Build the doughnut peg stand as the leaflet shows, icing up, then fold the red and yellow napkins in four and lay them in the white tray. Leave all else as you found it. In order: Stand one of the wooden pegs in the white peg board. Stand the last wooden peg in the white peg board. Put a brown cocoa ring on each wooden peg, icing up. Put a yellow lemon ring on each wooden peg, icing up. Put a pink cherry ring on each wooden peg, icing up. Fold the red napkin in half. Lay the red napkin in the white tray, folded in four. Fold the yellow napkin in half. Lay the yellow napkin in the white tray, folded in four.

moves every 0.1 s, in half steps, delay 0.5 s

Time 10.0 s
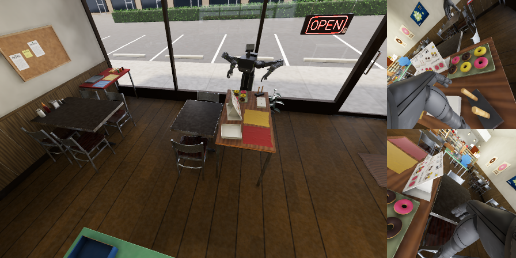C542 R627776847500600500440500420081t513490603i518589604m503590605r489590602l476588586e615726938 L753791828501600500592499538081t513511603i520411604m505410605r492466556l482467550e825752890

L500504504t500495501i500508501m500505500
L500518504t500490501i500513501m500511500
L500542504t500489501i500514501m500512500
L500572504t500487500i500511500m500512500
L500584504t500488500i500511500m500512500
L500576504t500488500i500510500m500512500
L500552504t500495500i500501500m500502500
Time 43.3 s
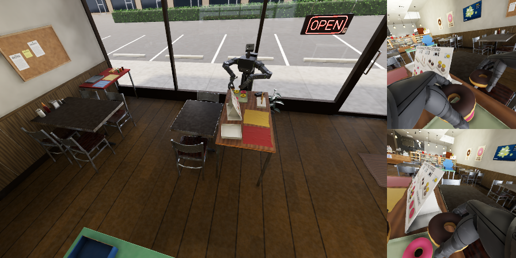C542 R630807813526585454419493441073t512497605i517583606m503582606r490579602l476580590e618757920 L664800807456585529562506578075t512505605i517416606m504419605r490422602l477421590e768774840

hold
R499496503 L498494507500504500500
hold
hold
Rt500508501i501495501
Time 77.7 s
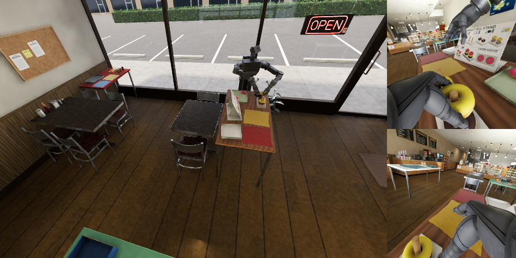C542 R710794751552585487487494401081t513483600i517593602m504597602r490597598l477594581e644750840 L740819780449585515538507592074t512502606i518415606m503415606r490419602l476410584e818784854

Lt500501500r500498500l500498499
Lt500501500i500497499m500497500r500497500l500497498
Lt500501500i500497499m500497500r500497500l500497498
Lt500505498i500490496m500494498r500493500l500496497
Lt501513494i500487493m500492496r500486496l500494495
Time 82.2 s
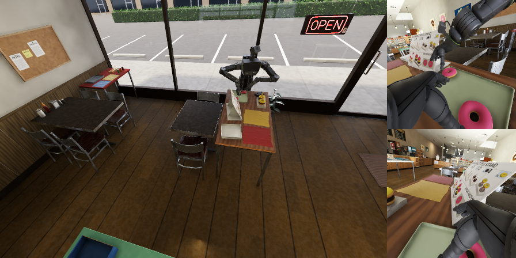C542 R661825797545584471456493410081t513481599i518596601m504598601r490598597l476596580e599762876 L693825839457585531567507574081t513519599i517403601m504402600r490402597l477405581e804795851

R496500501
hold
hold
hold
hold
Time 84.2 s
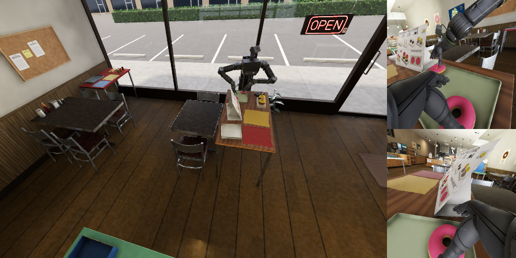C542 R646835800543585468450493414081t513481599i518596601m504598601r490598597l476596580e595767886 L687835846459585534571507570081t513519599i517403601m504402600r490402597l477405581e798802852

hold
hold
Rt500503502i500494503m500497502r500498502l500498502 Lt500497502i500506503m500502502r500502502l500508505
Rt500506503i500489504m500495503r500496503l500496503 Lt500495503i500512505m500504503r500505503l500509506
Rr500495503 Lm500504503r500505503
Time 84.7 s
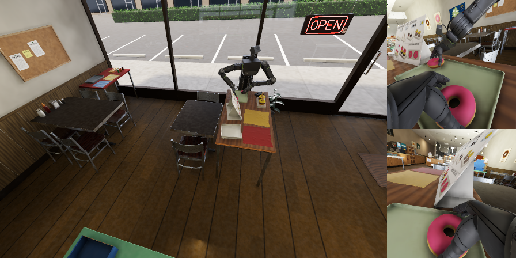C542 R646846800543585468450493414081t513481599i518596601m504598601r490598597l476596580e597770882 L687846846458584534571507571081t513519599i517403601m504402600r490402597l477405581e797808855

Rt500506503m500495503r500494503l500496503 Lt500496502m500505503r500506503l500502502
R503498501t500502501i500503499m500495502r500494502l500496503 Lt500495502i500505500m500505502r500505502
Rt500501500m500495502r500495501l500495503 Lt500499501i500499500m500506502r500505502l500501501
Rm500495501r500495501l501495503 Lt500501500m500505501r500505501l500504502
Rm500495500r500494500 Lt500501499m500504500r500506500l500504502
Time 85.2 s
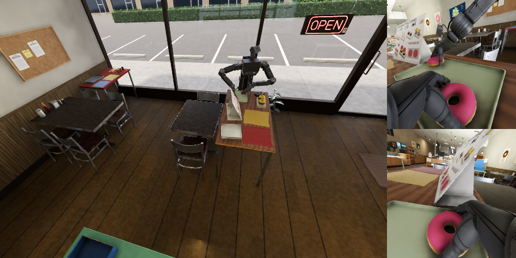C542 R646847800543585468450493414081t513483600i518590604m504595602r490597599l476594581e597771881 L687847846458584534570507571081t513517600i517409603m504404602r490403599l477411585e797808856

Rm500496500r500494500 Lm500505500
Rt500499500m500495500r500495500 Lm500505500r500505500l500498499
Rm500495500r500494500 Lt500494502m500501500l500499500
Rm500495500r500494500 Lt500488504i500502500l500501500
Rt500505501i500499500m500501500r499499500l500496502 Lt500484505i500505501m500502500
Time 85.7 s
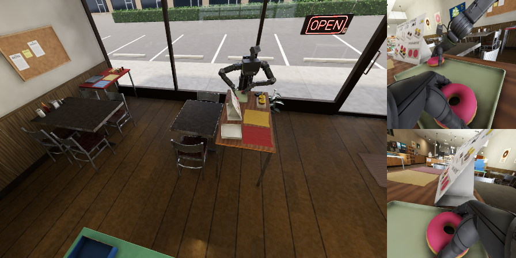C542 R646847800543585468450493414081t513486601i518587605m504588605r490588602l476587586e597771881 L687847846458584534570507571081t513514602i518413605m504412605r490412602l476415587e797808856

Rt500511503i500496501m499500500r499502500 Li500506502m500505501
Rt500515503i500494501m500498500l500496502 Lm500506501
Rt500511503m500496500r500500501 Li499506502r500501500
Rm500494500r500498500 Lt499491502r500502500
Ri499494501 Lt499488503i500509501m500508500r500505500l500499500
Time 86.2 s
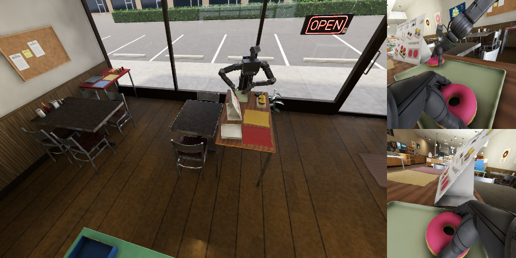C542 R646847800543585468450493414081t513484601i518587605m504582605r490580602l477585587e597771881 L687847846458584534570507571081t513513602i518414605m504414605r490417602l476417588e797808856

Rt499508502
hold
Lt500487503i499505500m500504500r499501500
hold
Ri500498500m500498500
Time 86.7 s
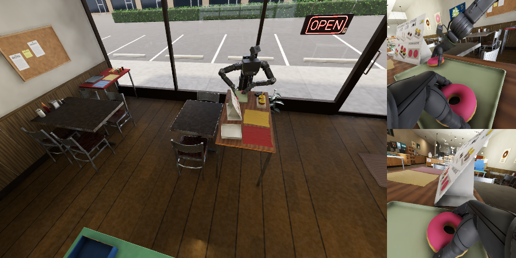C542 R646847800543585468450493414081t513490603i518584606m503583605r490581602l477581589e597771881 L687847846458584533570507571081t513509604i518416606m504415605r490418602l477421590e797808856

R501492502t500514504i500493500m500493500r500495500l500495502 L501494502
R501482502i500493500 L501484502
R504460499i500494500 L502462499
R511432496500498500500i500495499 L507438495500498500500
R527408487500492500500 L518424485500492500500e514462482
R545398476500486500500 L530420471500484500500t501491502i500504500m500504500l500501500e525460486
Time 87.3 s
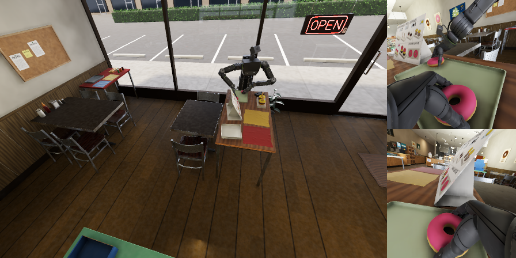C542 R646847800543585468450493414078t512490603i518581607m503580605r490579602l477581589e597771881 L687847846458584533570507571076t513507604i517419607m504418605r490422602l477420590e797808856

R565400464500480500500 L542424454500478500500
R583406455500478500500t500510502i500493501 L552430441500472500500
R596416448500476500500e539454429 L559436430500468500500
R604426443500476500500 L563438424498466501500
R607434439498476501500 L566442421498466501500
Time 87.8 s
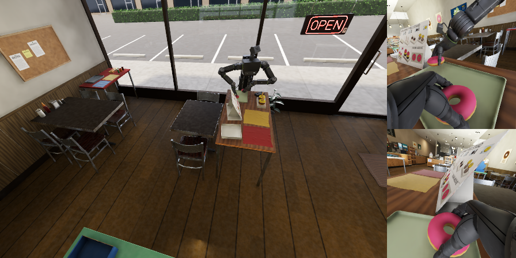C542 R648836798543585469451493413074t512492604i518580606m503578605r490575602l477576591e596768883 L688837844457584532569507572075t512506605i517420607m504419605r489422602l477420590e798805854

R611440438498476501500 L570444420500466500500e541460506
R613446437498476501500 L571446417499466498500e539458506
R617452436500476500500t501510502i499492501m501495500r500498500l500498500 L571448417500466500500e534460506
R617458436500476500500 L570450415500466500500t499491502m500502501
R619460435499476498500 L572454414500466500500
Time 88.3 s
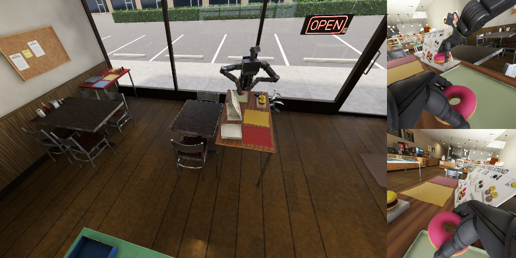C542 R666818788548585477466494406072t512494604i518580606m503577605r490575602l477576591e601759873 L699823831451584523552507585074t513506605i517421607m504420605r489422602l477421590e806798853

R619464435497476499500e610470430 L574456414499464498500
R620468434497476499500 L572458414499464498500
R620472433498476501500 L571460413497464499500
R619478431498478501500 L571464413498466501500
R618486433497478499500 L571472413498466501500
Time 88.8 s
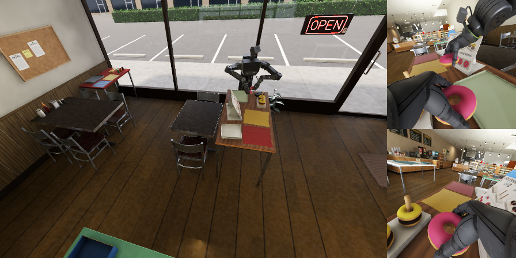C542 R689808775551585486483494402071t512494605i518579606m504577605r490573602l477574591e617750856 L714813812447584510530507595074t513507604i517421607m504420606r489422602l477421590e814790854

R614494435497478499500 L568480416500468500500
R597502446499480498500 L559490430499472498500e500488496
R573508461499486498500 L545496449499478498500e498488494
R543510477499492498500 L528500468
L512500487498492501500
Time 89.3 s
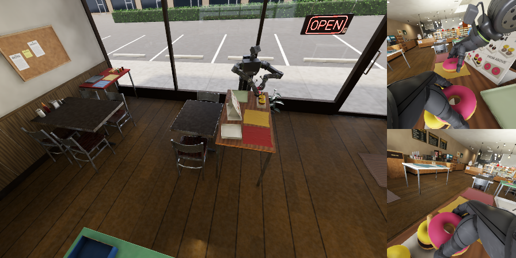C542 R715802760552585495500494400070t512494605i517578606m504576606r490573602l477574591e641746842 L729805793447585497505507600074t512506604i517421607m503419606r489422602l477421590e818784855

R504504499 L503500497
hold
hold
hold
hold
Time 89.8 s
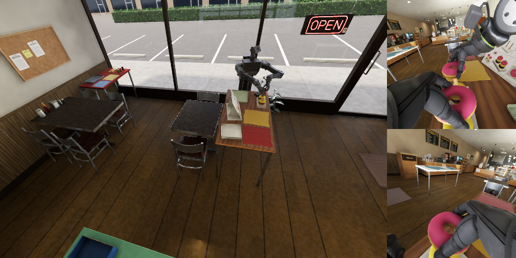C542 R732803751553585501512493401070t512494605i517578606m504576606r490573602l477574591e662759836 L739803780448585488489507599074t512506604i517421607m503419606r489422602l477421590e819782855

R498498505 Lt501492502i500502500m500503500
R496498506 L495498504
R494498507
hold
L497498503
R498498505
hold
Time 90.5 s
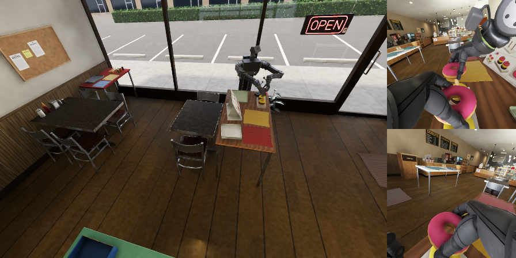C542 R732803750553585500512493401070t512495605i517578606m504576606r490573602l477574591e663760836 L739804780448585487488507599074t512506605i517421607m503419606r489422602l477421590e819782855

hold
R497506503 L501506502
R497516503 L501516502
R494530502500498500500 L503530501
R494542502 L503542501
R497550503 L503550501
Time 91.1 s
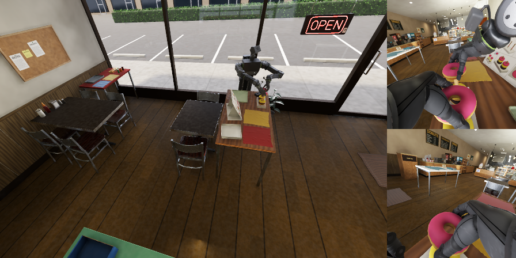C542 R732803751553585500512493401070t512495605i517578606m504576606r490573602l477574591e662760836 L739804780448585487488507599074t513506605i517421607m503420606r489422602l477421590e818782854

R500554504 L501554502
R500560504 L501558502
R498562505 L501562502
R498556505 L500558500
R498546505t500507501i500495500m500497500 L500548500t500494501m500502500l500501501
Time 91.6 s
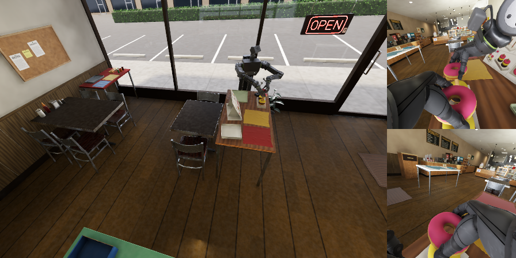C542 R731809750553585501513493401070t512495605i517578606m504576606r490573602l477574591e663763836 L739809780448585487488507599074t513506605i517421607m503420606r489422602l477421590e818784855

R500530504t500502501i500498500m500499500 L499530503t500498500i500501500m500501500l500500501
Rt500499500i500501500m500501500r500501500 Lt500501500i500499500m500499500r500499500l500499500
Rt500499500i500502500m500502500r500502500l500502500 L499504503t500501500i500498500m500498500r500498500
Rt500499500i500502500m500502500r500503500l500503500 Lt500501500i500496499m500497500r500497500l500497499
Ri500502501m500503500r500503500l501501500 Lt500501500i500496499m500497500r500497500l500497498
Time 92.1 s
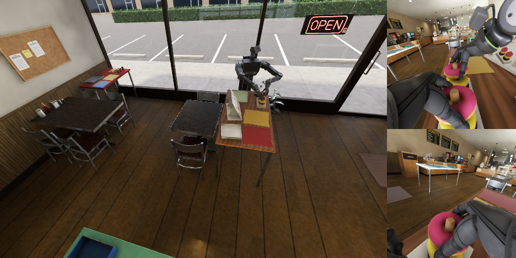C542 R731821751553585501513493401070t512495605i517578606m504576606r490573602l477574591e665771836 L740821779448584487488507599074t513506605i517421607m503420606r489422602l477421590e818790857

Rt500496498i500503500m500507500r500507500l500505498 Lt500504498i500491497m500492499r500493500l500494497
Rt499489494i500511496m500516497r500514499l500512494 Lt500511495i500486494m500487496r500486497l500491495
R498498505t498487493i500512495m500516496r500516497l499519489 Lt500509495i500488494r500485496l499486491
Rt500492496i500514494r500515496l499515491 Lt500505497i500491495m500493496
Rt500499500i500511495r500510497 Lm500497498
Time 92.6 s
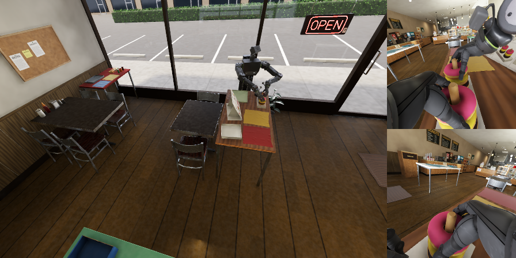C542 R731824751553585501513493401076t513491604i518581606m504578606r490575602l477577591e666773836 L740824780448585487488507599079t513509604i517419607m503417606r489420602l477420590e818792858

Rt502502501i500507496l500503498 Li501496497
Rr500502500l500501499 Li501496497l500498498
hold
Li500496497
Rt499500500l499502498
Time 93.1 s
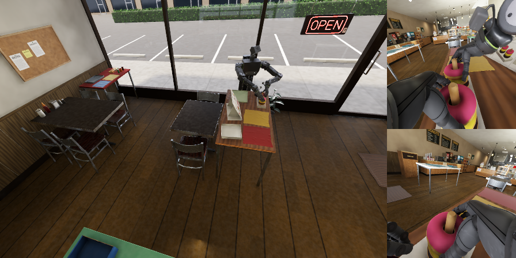C542 R731824751553585501513493401081t512479598i518592603m504596602r490594599l477592583e666773836 L740824779448585487488507599081t513518599i517408603m503404602r489404598l477408583e817792858

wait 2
R498486505e503490497 L499486503i500497498
R498470505e499480496 L501472504i500497498
R493444505e487464499 L501444504501500497500i500497498
R488422509t500503502i500494503m500497502r500496502l500494504e478450498 L502424506501502497500t500497502i500504502m500503502r501502502l499506504e508456486
R477406519500500504500t500509505i500486504m500491504r500490504l500489507 L497412510500508494500t500492505i500512503m500508504r501508504l499510506
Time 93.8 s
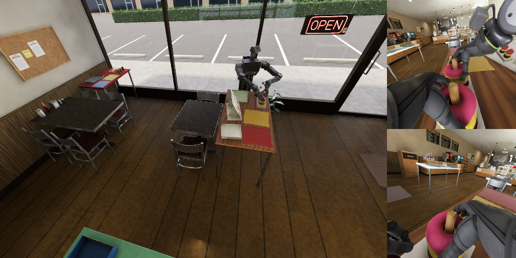C542 R731824751553585501513493401081t513482599i517595602m504596602r489597598l476593582e666773836 L740824779448585487488507599081t513518599i517407602m503403601r489403598l477408583e817792858

R467402536500500511500t500512505i500484503m500487503r500487503l500488507 L489416517498516490500t500488505i500515503m500512504r500512504l499512506
R449408558500500517500t500513504i500488501m500487502r500488502l500490505 L479426523495524482500t500488503i500510501m500512502r500513502l500510504
R435420576500500523500t500511502i500494499m500489501r500489500l500489503 L468436529494532479500t500488502i500509500m500511501r500511501l500510503
R423432590502500527500t500507500i500493499m500488500r500488500l500490502e415394541 L463444531493536475500t500493501i500510500m500512500r500512500l500505501
R417442596501500530500i500492500m500488500r500488500l500496501e419402551 L461448532494540474500t500499500i500509500m500512500r500512500l500503500
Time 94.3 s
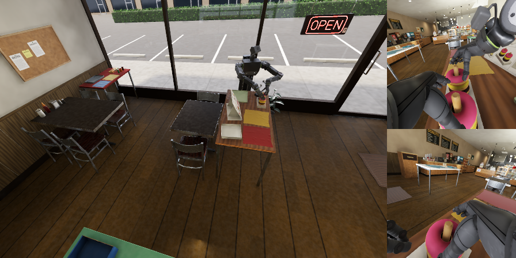C542 R730815751553585501513493401081t512483600i517591603m504595603r490595599l477589585e663768836 L740815780449585488488507599081t513517600i517409603m503405602r489404599l477412585e818789857

R413450602501500530500t500507500i500496500m500490500r500494500l500498500e421412556 L462448534494540472500t500501500i501504500m500511500r500511500l499500499
R413456602501498530500t500511500i500496500m500495500r500495500e423426562 L462450534494540472500t500496500i501502500m500505500r500505500l499498499
R414458604503498529500t500505501i500498500m500500499e426436565 L460448535494540474500t500489500m500503500r500503500l499497498
R414460604503498529500t500507500i500495499m500499499 L460450535494540474500i500501500l499497498
R414462604503500529500t500501500i500499500m500499500e423472566 L460450535494540474500t500499500i500501500l499498498
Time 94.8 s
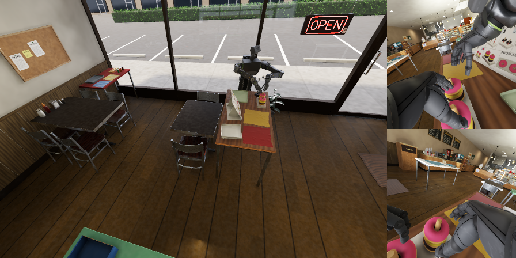C542 R718798763541591500513494401062t513500605i517573605m504576606r490576602l477571592e648747840 L736802785459591494509511599063t513501605i517428606m503423605r490423602l478430593e818779853

R414466604501500530500t500500499m500499501 L461448537492540473500t500499500i500504500m500502500
R417466601501500530500t500505499i500498500m500498500 L458442542492538473500i499500500m500501500l500495498e468432482
R420468593500498528500t500501500i501500500m499500500 L457432549490538474500t500497500l500498499e470406488
R437474576502498523500t500501500i500501500 L457418561486534475500i500498500e471380498
R457482555502498516500m500501500 L463408572484530476500i500501500e475380507
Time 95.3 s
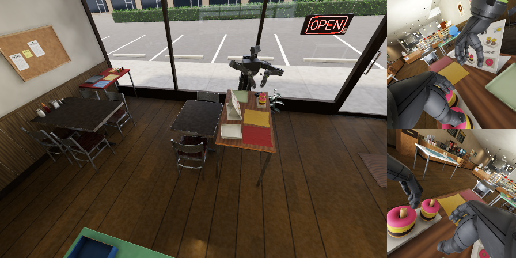C542 R700790784521598500514497401047t513509605i517567605m504569605r490569602l477570592e632730853 L728791791476597499539510592049t513492605i518431606m503431605r490431602l477432593e813771849

R476490533 L487412573485522478500t500495499i500504499m500502499e492386523
L520428567488512481500t500501500i500500499m500499500e513396540
R498498505 L561460547492496486500t500499500i500499500m500499500e543428552
L592492529499482492500e563466553
L608518508503470497500e570498548
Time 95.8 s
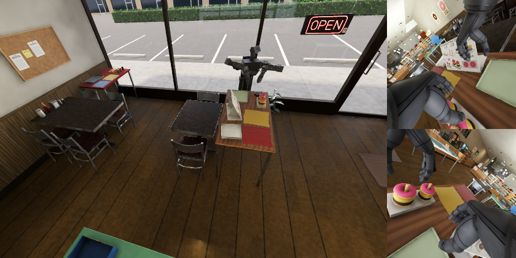C542 R683783802504600499515499401044t513511604i518567605m503568605r490569602l477570592e617726868 L720778801495600496563507577047t513491605i517432606m503432605r490431602l477429592e807755845

L609536494504462500500e566500550
L602544487505458502500e558506544
L595544485508456503500e549512537
L586542484507454506500e541520529
L580540484507454506500e535522525
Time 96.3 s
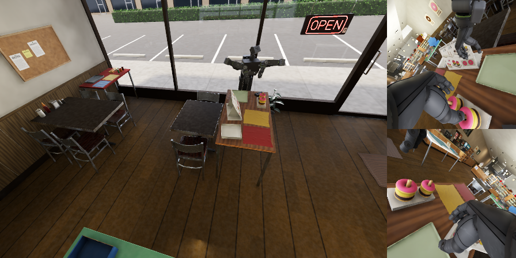C542 R681783805501600500515500401045t513510604i517568605m504568605r490569602l477570592e615726871 L728768811506599489565504576045t513490605i517432605m503432605r490431602l477429592e812736853

L573536485507454508500e529512525
L566532488505458509500e523502526
L552524491505466507500
L537516496501476504500
L521508498501486502500
